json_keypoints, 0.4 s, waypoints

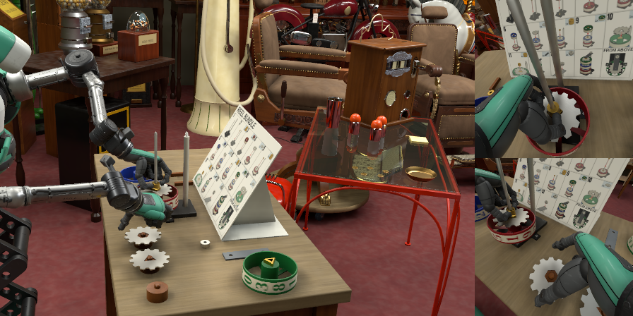R 466 -300 67, -10 49 -87, 96 27 4, 96, tips 16 -10 124, 23 99 126, 6 104 125, -10 40 66, -22 39 59. L 529 -123 78, 23 -39 -89, -90 -44 -4, 13, tips 19 -27 106, 18 -65 108, 6 -45 63, -10 -43 56, -22 -42 51. Base. Camera 308 -1595 736, 28 89 -35, 96 -28 5
{"right": {"points": [478.1, -358.6, 171.0, 410.4, -315.3, 64.7, 522.0, -284.0, 69.6], "thumb": [15.6, -10.4, 123.6], "index": [23.0, 99.4, 126.3], "middle": [6.4, 104.1, 125.3], "ring": [-9.8, 40.3, 66.0], "little": [-21.8, 39.4, 59.4]}, "left": {"points": [501.5, -76.5, 184.9, 514.4, -130.2, 77.1, 543.8, -115.9, 78.5], "thumb": [18.9, -27.1, 106.1], "index": [18.2, -65.1, 108.1], "middle": [6.2, -44.5, 63.0], "ring": [-9.9, -43.1, 56.2], "little": [-21.9, -41.9, 50.8]}, "base": [0.0, 0.0, 0.000]}

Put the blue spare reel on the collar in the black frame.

{"right": {"points": [478.1, -358.7, 171.1, 410.5, -315.4, 64.8, 521.8, -284.3, 69.7], "thumb": [15.4, -10.3, 123.6], "index": [23.3, 103.7, 124.7], "ring": [-9.9, 40.3, 65.3], "little": [-21.6, 39.5, 59.5]}, "left": {"points": [501.7, -76.8, 183.6, 511.0, -132.2, 75.6, 547.2, -114.6, 77.2], "thumb": [16.2, -22.7, 106.7], "index": [17.4, -70.3, 108.1], "middle": [6.2, -43.7, 73.0], "ring": [-9.8, -40.6, 61.8], "little": [-22.0, -40.4, 56.6]}}
